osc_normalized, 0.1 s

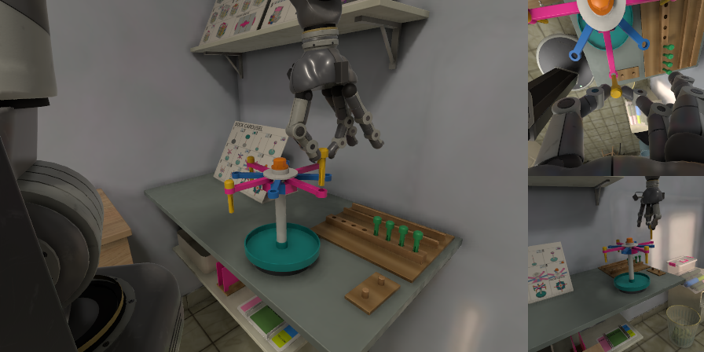R 319 -360 318, 2 -6 -100, 29 -95 7, 14, tips 0 -19 175, 30 95 176, 0 17 177, -30 106 172. Base. Camera -177 -198 444, 94 -9 -33, -11 -99 -4

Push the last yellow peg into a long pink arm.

[0.000, 0.003, -0.010, -0.007, 0.001, 0.000, 1.00, 0.000, 0.000, 0.000, 0.000, 0.000, 0.000, 0.000, 0.000, 0.000, 0.000, 0.000, 0.000, 0.000, 0.000, 0.000]
